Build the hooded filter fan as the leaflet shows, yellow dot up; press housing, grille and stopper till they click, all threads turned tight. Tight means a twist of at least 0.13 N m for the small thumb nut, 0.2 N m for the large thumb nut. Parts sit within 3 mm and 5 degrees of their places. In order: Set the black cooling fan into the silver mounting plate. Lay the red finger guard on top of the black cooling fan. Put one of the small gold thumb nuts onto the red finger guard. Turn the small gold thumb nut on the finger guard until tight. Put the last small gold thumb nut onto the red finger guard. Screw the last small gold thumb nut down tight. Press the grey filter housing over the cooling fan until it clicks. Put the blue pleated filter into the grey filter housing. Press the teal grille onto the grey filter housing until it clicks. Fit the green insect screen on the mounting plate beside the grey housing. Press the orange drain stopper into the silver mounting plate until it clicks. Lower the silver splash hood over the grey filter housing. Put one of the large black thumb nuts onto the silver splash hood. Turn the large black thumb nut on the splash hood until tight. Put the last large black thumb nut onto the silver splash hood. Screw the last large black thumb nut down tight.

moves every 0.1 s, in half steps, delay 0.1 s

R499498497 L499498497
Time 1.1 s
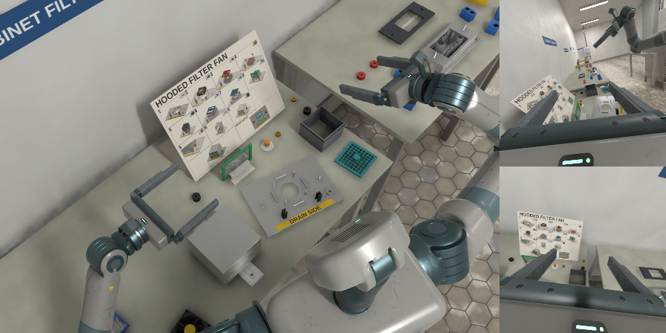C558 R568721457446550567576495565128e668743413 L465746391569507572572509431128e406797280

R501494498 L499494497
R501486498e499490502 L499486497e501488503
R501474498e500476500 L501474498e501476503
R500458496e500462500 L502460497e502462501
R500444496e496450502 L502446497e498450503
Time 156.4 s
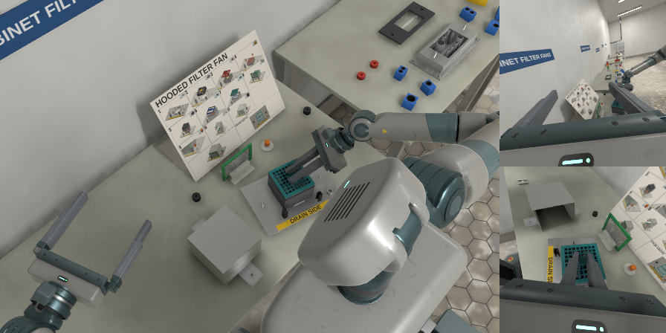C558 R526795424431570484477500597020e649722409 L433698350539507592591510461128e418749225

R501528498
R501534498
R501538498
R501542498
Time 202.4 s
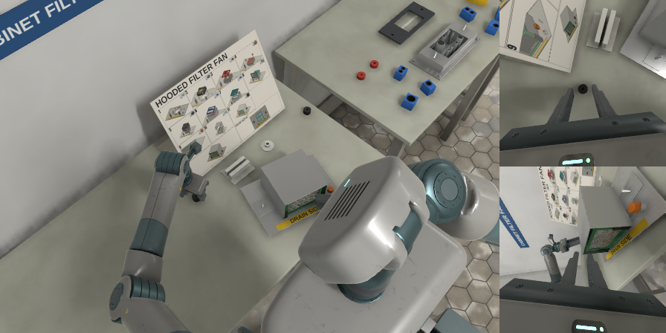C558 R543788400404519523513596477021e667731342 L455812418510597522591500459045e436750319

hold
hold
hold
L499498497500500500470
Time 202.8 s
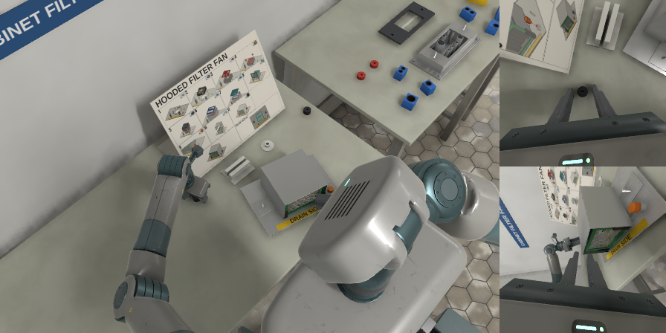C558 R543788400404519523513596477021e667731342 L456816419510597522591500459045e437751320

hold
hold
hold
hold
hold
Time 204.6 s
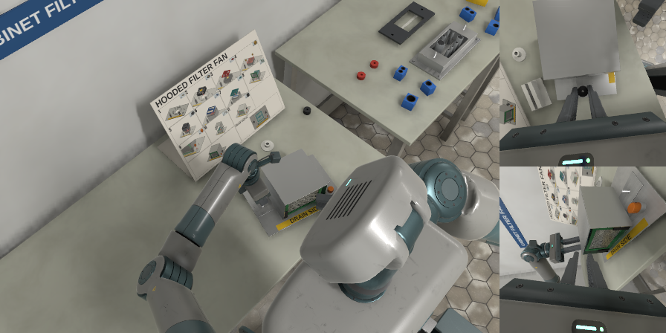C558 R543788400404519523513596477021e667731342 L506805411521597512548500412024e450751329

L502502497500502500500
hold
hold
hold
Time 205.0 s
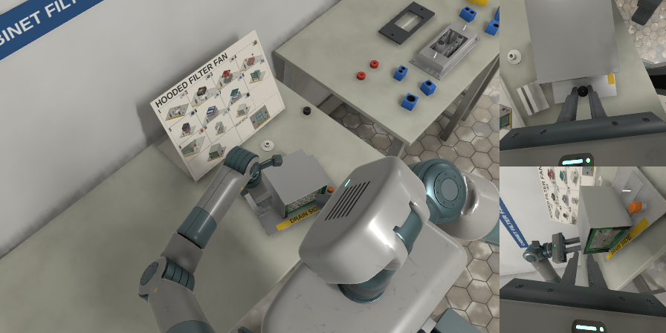C558 R543788400404519523513596477021e667731342 L507807410522597512547500412024e450751329

hold
L498502499
L500508500
L500512500e512508500
L501514498
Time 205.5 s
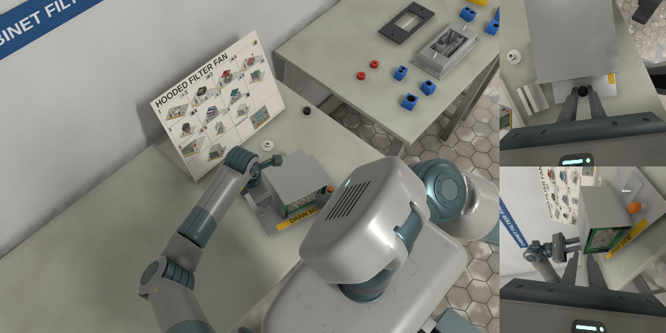C558 R543788400404519523513596477021e667731342 L507807411521597511547500411024e450751329

L499514497
L499514497
L499514497
L499516497
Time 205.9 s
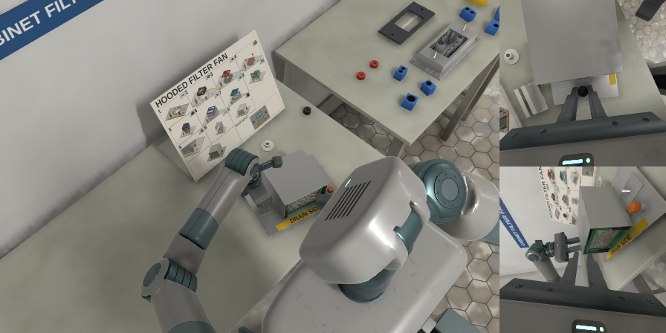C558 R543788400404519523513596477021e667731342 L507810411522597511547500411023e452752329

L499496497
L501486498
hold
hold
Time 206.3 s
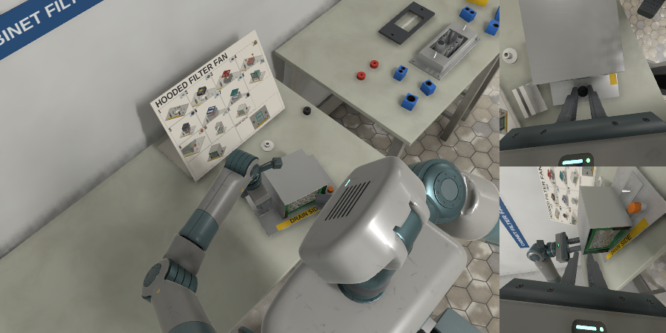C558 R543788400404519523513596477021e667731343 L507811411521597511547500411023e452753329

hold
hold
L499496497
L498494496498500499500
hold
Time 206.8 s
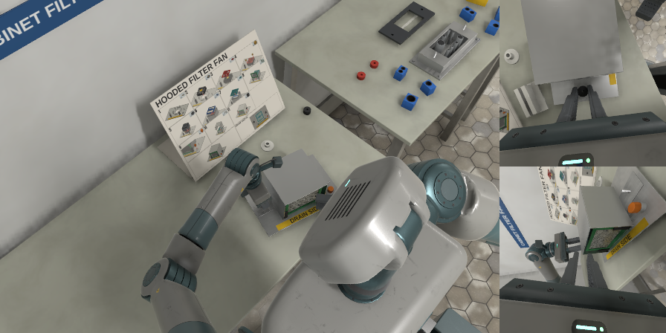C558 R543788400404519523513596477021e667731342 L507810411521597511547500412023e452752329

L499500495
L500506496
L500508496
L499510497
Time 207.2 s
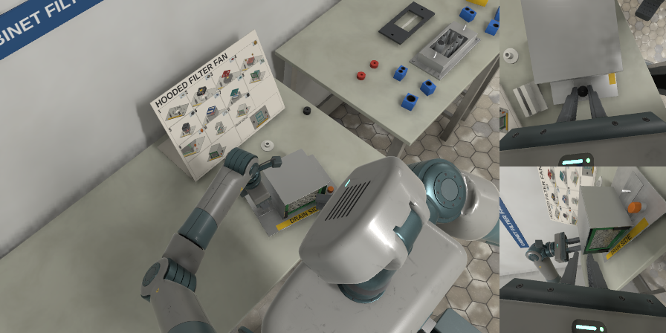C558 R543788400404519523513596477021e667731342 L507810410522597511547499412023e451752329

L499512497
L499514497
L499514497
L499514497
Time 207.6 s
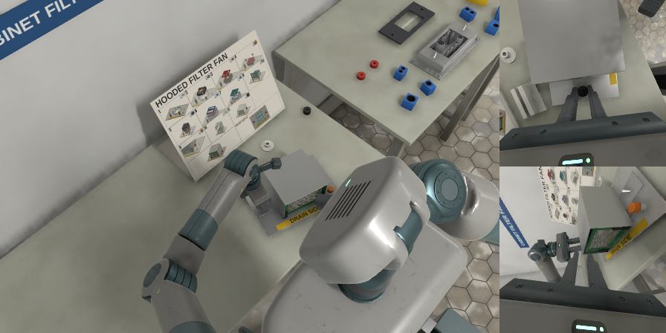C558 R543788400404519523513596477021e667731342 L507812410522597511547499412023e452753328

L499512497
L499510497
L499498497500500500490
hold
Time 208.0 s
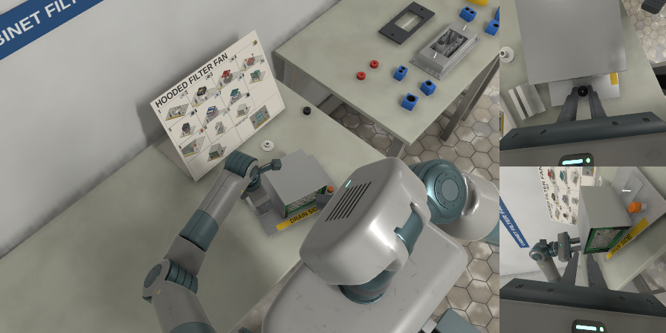C558 R543788399404519523513596477021e667731342 L507813411522597511547499411023e452753328

hold
hold
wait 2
L499498497500500500510
L499498497500500500507
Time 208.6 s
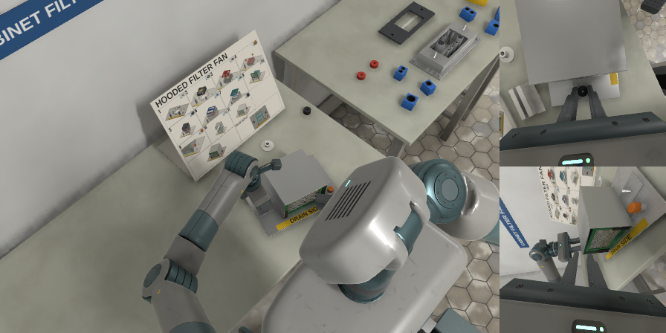C558 R543788400404519523513596477021e667731343 L507813411522597511546499411023e452753328

hold
hold
hold
L499500497495498513500
L498502496487494527500
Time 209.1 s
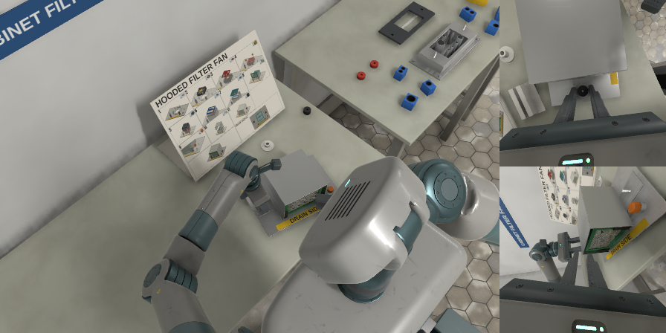C558 R543788400404519523513596477021e667731342 L506813410522597511547499411030e452753328

L498502496483476534500
L498500496481456528500e543470549
L498500496486436520500e532480533
L498498496491426511500e514478524
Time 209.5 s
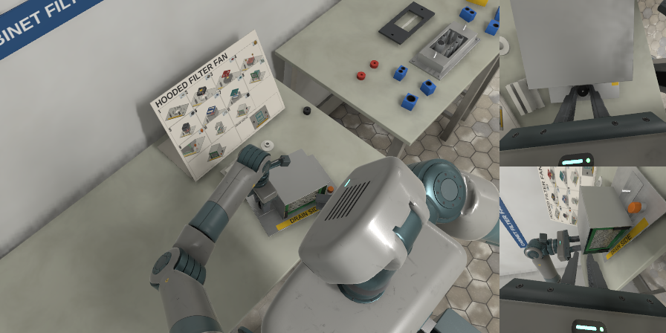C558 R543788400404519523513596477021e667731342 L506814410508600504555499416030e457750334

L498498496494422506500
L498498496497424505500e507490511
L500498496498432503500e505490512
L502498497498444503500
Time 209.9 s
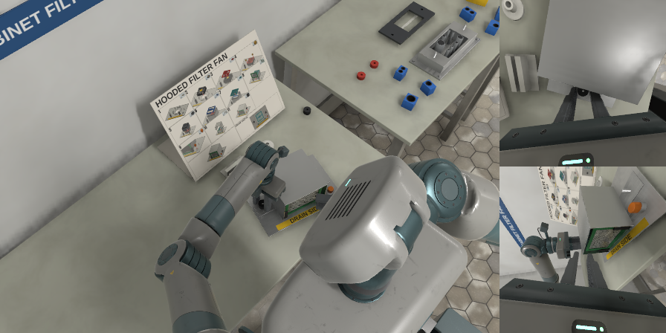C558 R543788400404519523513596477021e667731342 L506814410502600501583499445030e459747337

L501498498499462502500
hold
hold
hold
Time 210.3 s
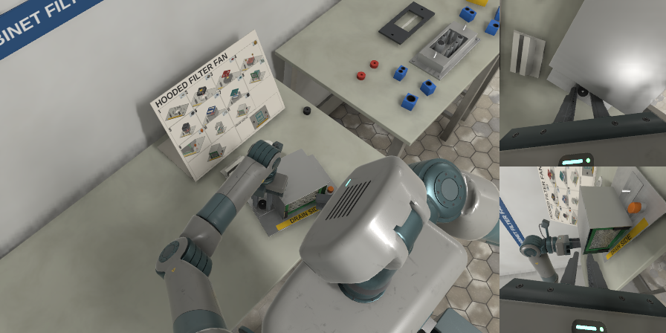C558 R543788400404519523513596477021e667731342 L506814410500600500595500467030e460747338

hold
L499498497500544500488
L499498497500590500500
L499498497500628500500
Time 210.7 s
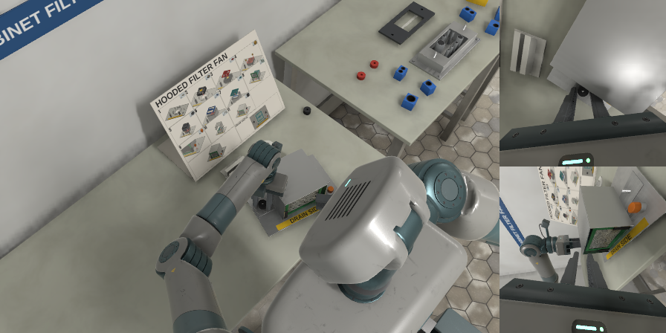C558 R543788400404519523513596477021e667731342 L506814410500600500594500465028e460746338

L499498497500642500500
L499498497500646500500
L499498497500648500500e481456524
L499498497500648500500
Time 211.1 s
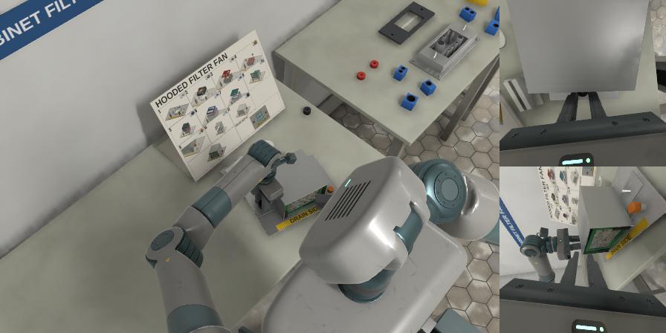C558 R543788400404519523513596477021e667731342 L506814410500600500557500418023e455739342

L500498496500634500500
L500498496500558500500
L500498496500470500510
L500498496500396500507e515532486
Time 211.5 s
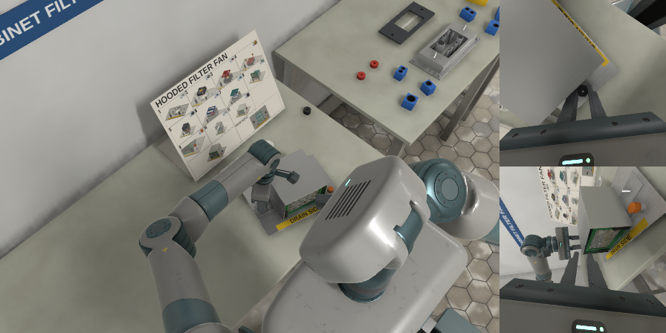C558 R543788400404519523513596477021e667731342 L506814410500600500481500402023e452733345

L499498497500362500500
L499498497500350500500
L499498497500346500500e530548476
L499498497500344500500
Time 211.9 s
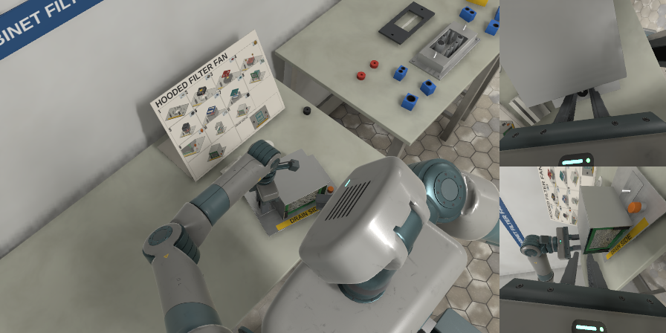C558 R543788400404519523513596477021e667731342 L506814410500600500541500409030e454738343

L499498497500360500500
L499498497500438500500
L499498497501528503488
L499498497502602501500e484470519
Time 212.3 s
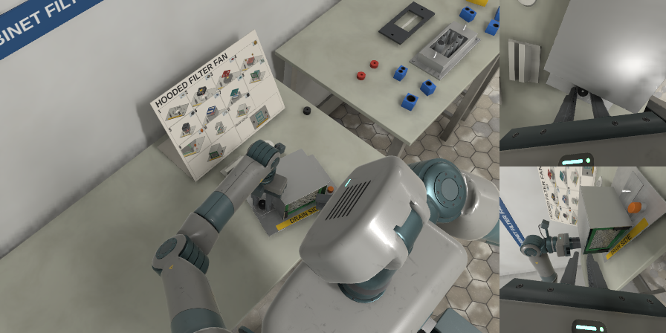C558 R543788400404519523513596477021e667731342 L506814410501600500591499459030e458745339

L499498497502638501500
L499498497500650500500
L499498497502654501500
L499498497502654501493e481456524
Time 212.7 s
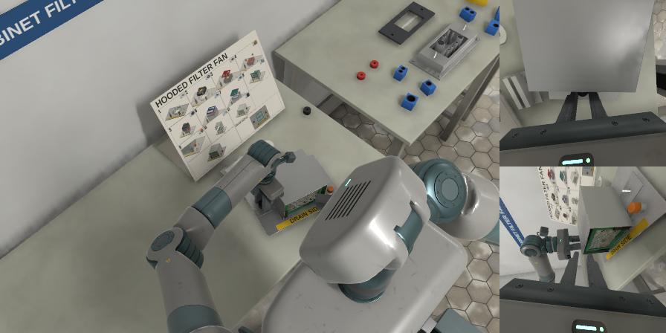C558 R543788400404519523513596477021e667731342 L506814410500600500552500414025e455740342

L500498496502640501500
L500498496500562500504
L500498496500472500510
L500498496500398500505
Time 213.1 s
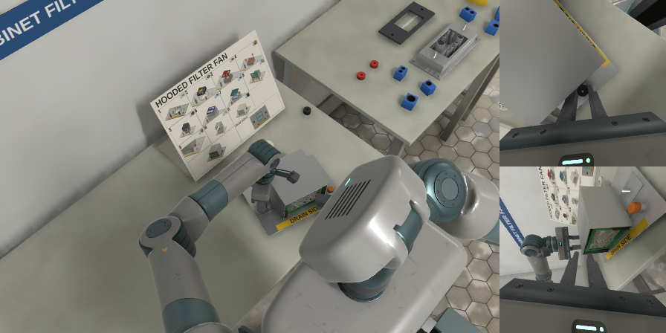C558 R543788400404519523513596477021e667731342 L506814410500600500482500402025e452733345

L499498497502362501500e521542480
L499498497502350501500
L499500497500346500500
L499498497500346500500
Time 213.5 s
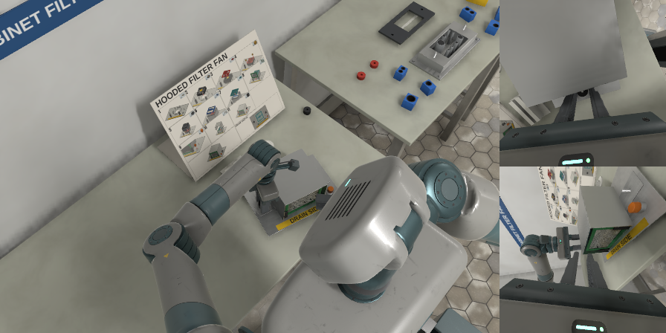C558 R543788400404519523513596477021e667731342 L506814410500600500541500409030e455738343

L499498497500360500500e534544478
L499498497500438500500
L500498496502528501489
L501498498502602501500
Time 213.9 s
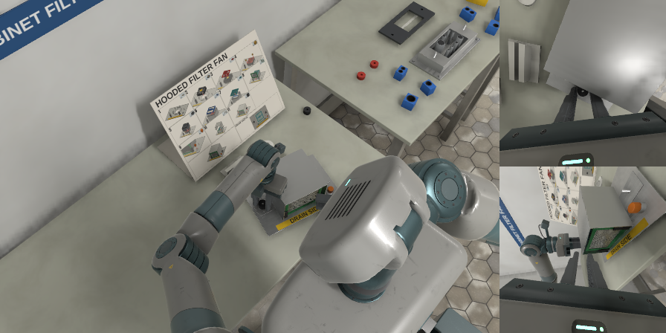C558 R543788400404519523513596477021e667731342 L506814410501600500591499459030e459745339

L499498497502638501500
L499498497500650500500e478454526
L499498497500654500500
L499498497500656500493
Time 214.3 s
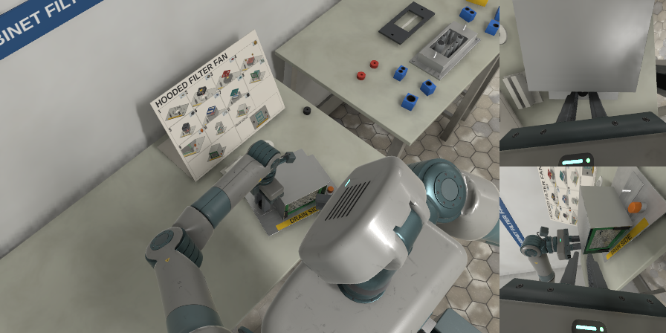C558 R543788400404519523513596477021e667731342 L506814410500600500552500414024e455739342

L500498496502640501504
L500498496500564500500
L500498496500476500510e506512497
L500498496500404500506
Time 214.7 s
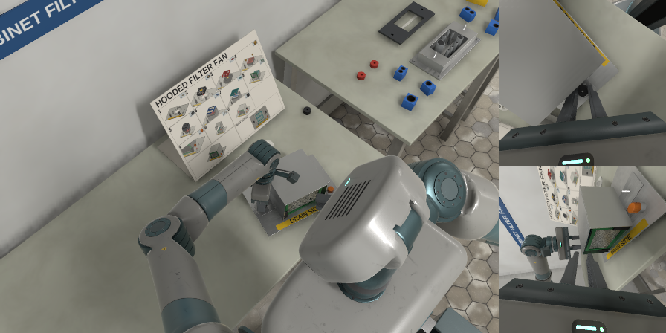C558 R543788400404519523513596477021e667731342 L506814410500600500481500402024e452733345

L500498496500368500500
L499498497502356501500
L499500497500352500500e529544478
L500500500500352500500
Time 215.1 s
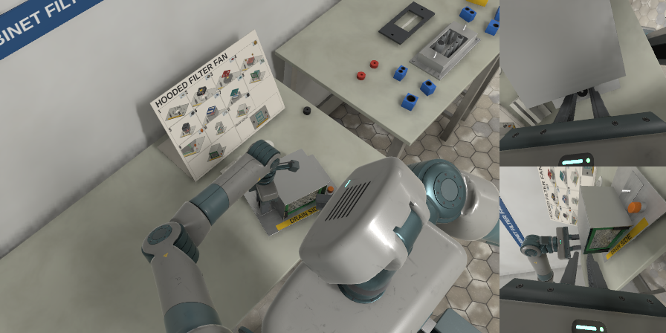C558 R543788400404519523513596477021e667731342 L506814410501600500538500407030e454738343

L499498497500358500500
L499498497499396502500
hold
hold
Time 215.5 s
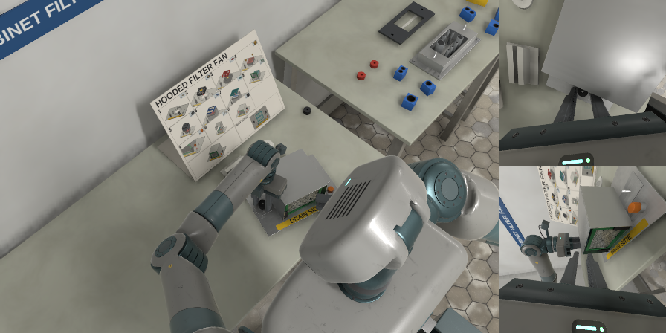C558 R543788400404519523513596477021e667731342 L506814410501600500588499452030e458744339

L499498497502492501500
L499498497
hold
hold
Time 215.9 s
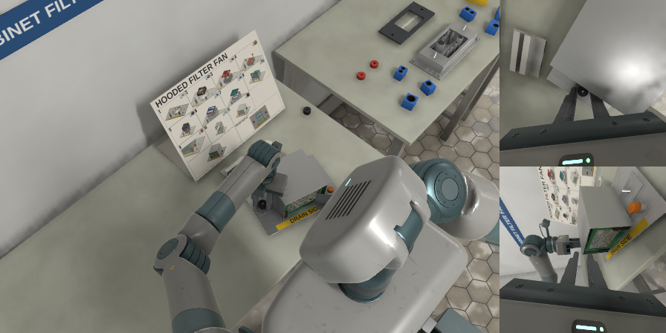C558 R543788400404519523513596477021e667731342 L506814410500600500595500468030e459745339

L501498498500544500488e495490509
L501498498500590500500
L498498499500628500500
L499498497500642500500
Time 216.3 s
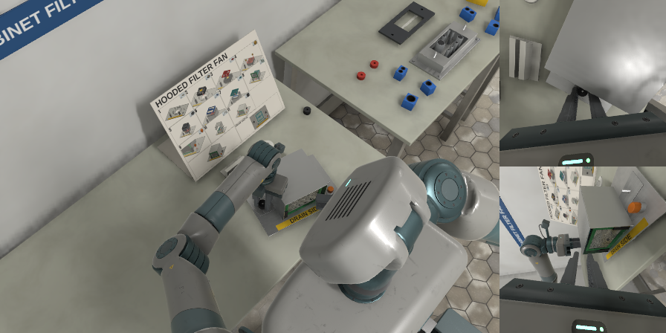C558 R543788400404519523513596477021e667731342 L506814410500600500588500453023e458744340

L499498497500646500500e480456523
L499498497500648500500
L500498496500648500500
L500498496500634500500
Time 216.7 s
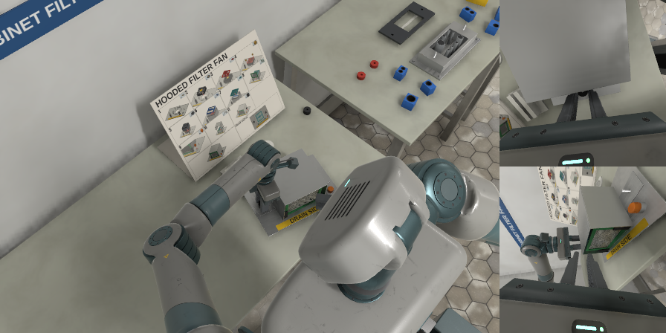C558 R543788400404519523513596477021e667731342 L506814410500600500530500405023e454737343

L500498496500558500500
L500498496500470500510e507512495
L501498494500398500507
L500498496500362500500
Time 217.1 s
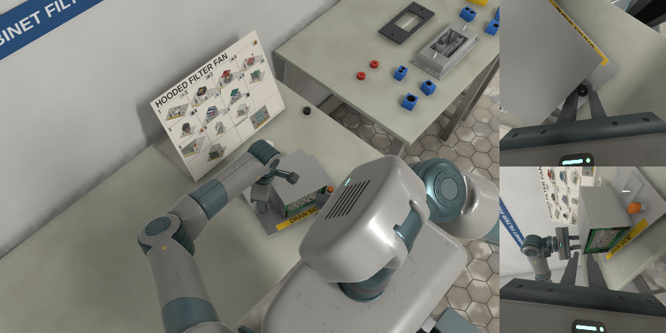C558 R543788400404519523513596477021e667731342 L506814410500600500486500401033e452733345

L499498497500348500500
L498500499500346500500e529548478
L501500498500344500500
L499498497500360500500
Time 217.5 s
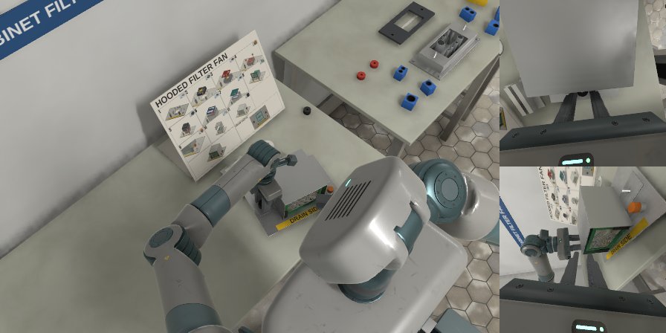C558 R543788400404519523513596477021e667731342 L506814410501600500559500419030e455740342

L499498497501438503500
L499498497502528501488
L499498497502602501500e484470519
L499498497500638500500
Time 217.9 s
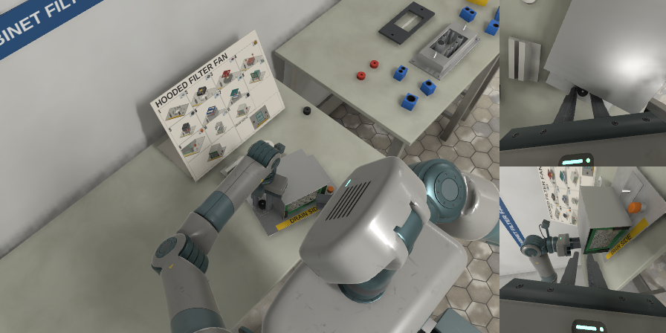C558 R543788400404519523513596477021e667731342 L506814410500600500589500454030e458744340

L499498497500650500500
L499498497500654500500
L500498496502654501493e483456525
L500498496502640501500
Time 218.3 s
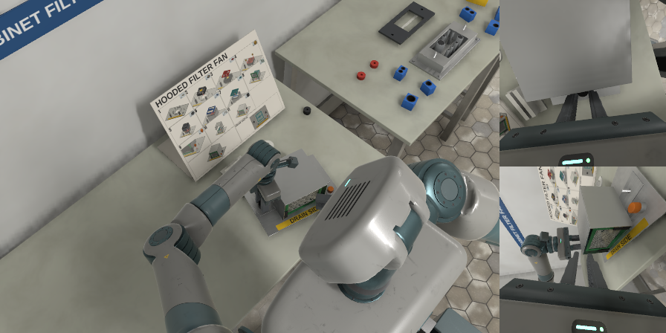C558 R543788400404519523513596477021e667731342 L506814410500600500533500406025e454737343

L500498496500562500504
L500498496500472500510
L500498496500398500505e515532486
L499498497500362500500
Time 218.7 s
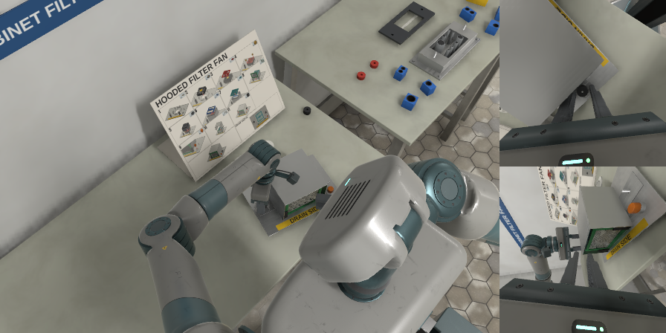C558 R543788400404519523513596477021e667731342 L506814410500600500483500402035e452733345

L499498497500350500500
L499498497500346500500
L499498497502346501500e533548475
L499498497501360503500
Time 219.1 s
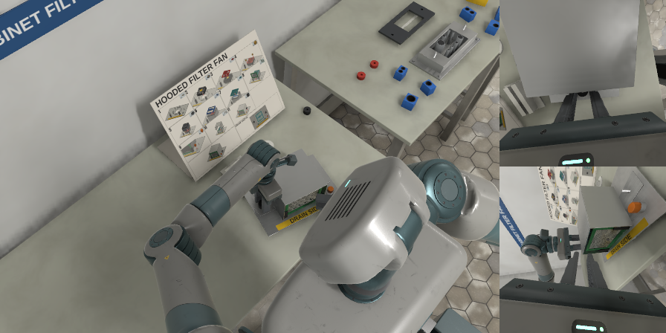C558 R543788400404519523513596477021e667731342 L506814410501600500559499419030e455740342

L499500497502438501500
L499498497502528501489
L499498497500602500500
L499498497500638500500e479458525
